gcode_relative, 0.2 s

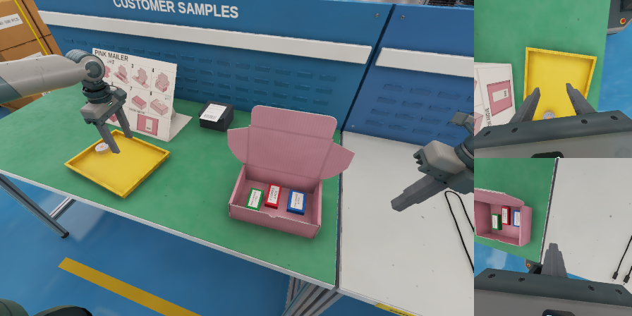R 509 -276 161, 1 26 -97, -5 -97 -26, 0. L 596 539 107, 0 0 -100, -100 -3 0, 68. Base. Head 14 45. Camera 134 20 609, 68 17 -71, 24 -97 0

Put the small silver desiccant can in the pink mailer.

T1 G91 G1 X0.0 Y0.3 Z0.1
T2 G91 G1 X7.9 Y45.3 Z-3.6 A0.2 B0.0 C0.4 S68.3
